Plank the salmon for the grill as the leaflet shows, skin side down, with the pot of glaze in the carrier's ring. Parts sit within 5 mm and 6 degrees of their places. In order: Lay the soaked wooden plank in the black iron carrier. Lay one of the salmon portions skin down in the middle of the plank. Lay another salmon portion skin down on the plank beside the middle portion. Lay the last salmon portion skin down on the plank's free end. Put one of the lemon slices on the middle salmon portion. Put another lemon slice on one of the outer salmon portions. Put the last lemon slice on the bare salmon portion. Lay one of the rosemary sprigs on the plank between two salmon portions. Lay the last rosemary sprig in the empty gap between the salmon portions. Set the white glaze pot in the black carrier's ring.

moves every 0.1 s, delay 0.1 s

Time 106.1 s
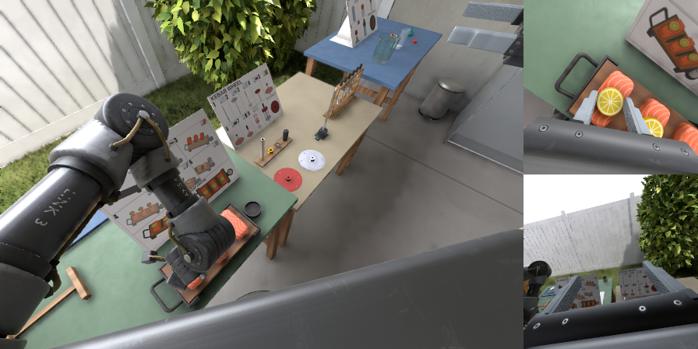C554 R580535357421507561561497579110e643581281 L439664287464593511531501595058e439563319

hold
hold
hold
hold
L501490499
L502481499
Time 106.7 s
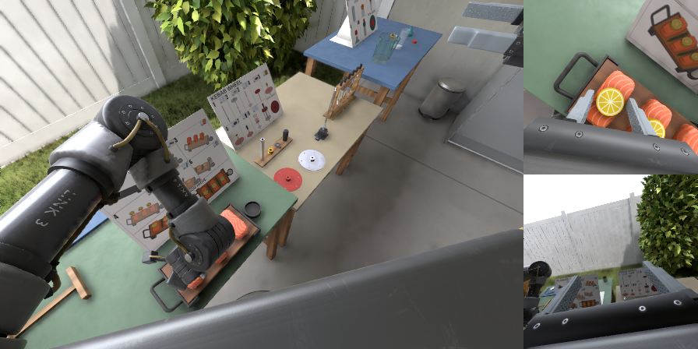C554 R580535357421507561561497579110e643581281 L439665287464593511531501595058e439563319

L498476499
L491478499500500499500
L476482500499499498500
L463487501498499497505
L450493502497499497500e431484497
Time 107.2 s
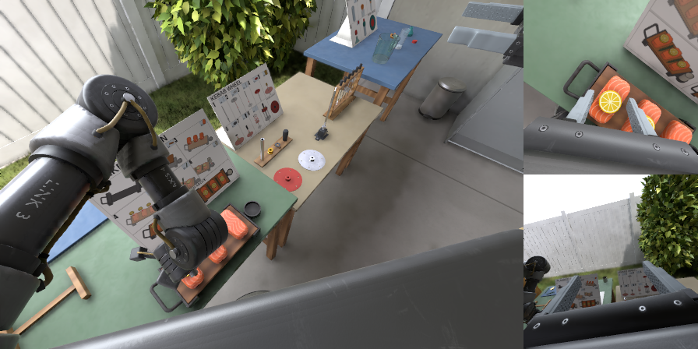C554 R580535357421507561561497579110e642582281 L434654287466593510530501595058e429553321

L443496501e419487490
L440498501498499498500e410489481
L441499501498499498500e400494467
Re500502500 L440503500499499498500e395499453
L440502500499500498500e399503438
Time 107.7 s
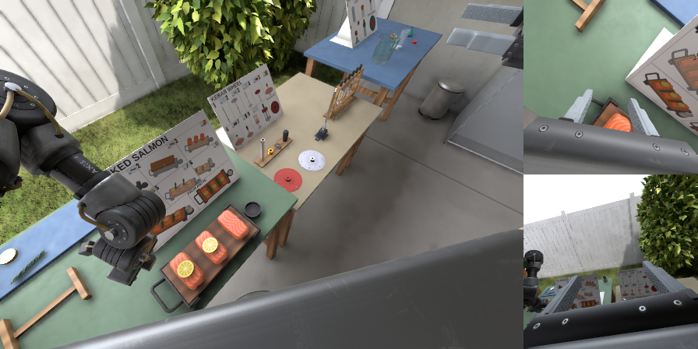C554 R580536357421507561561497579110e642582281 L410654287469595506529503596063e395550314

L439502500e409502431
L439503500e421505424
L440503500e435505423
L440503500e447507421
L440503500501501501500e459508424
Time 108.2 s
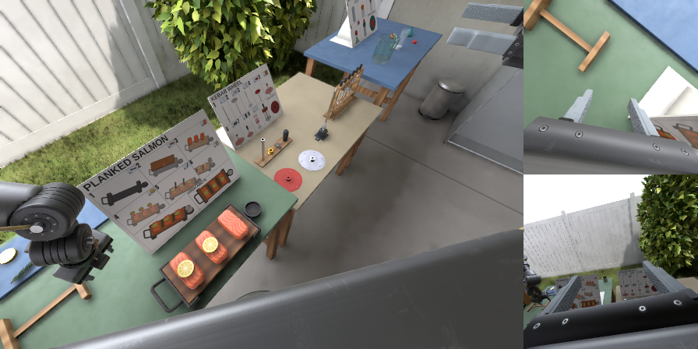C554 R580535357421507561561497579110e643582281 L381655288471596505529504596063e354551281

L439503500e469510427
L439504501501502502500
L440504503
L441503505502501502500e490504457
L440502506502501502500
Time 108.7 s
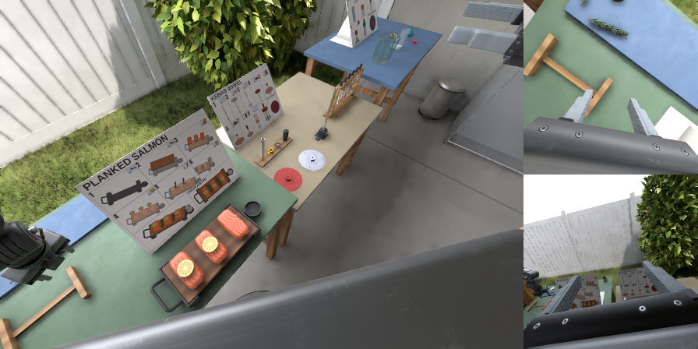C554 R580535357421507561561497579110e643581281 L349656289469595506530504595063e338554246

L440502507502501502500
L441502509502501502500
L441502511502500502500
L442502512502500502500
L442504514502500502500
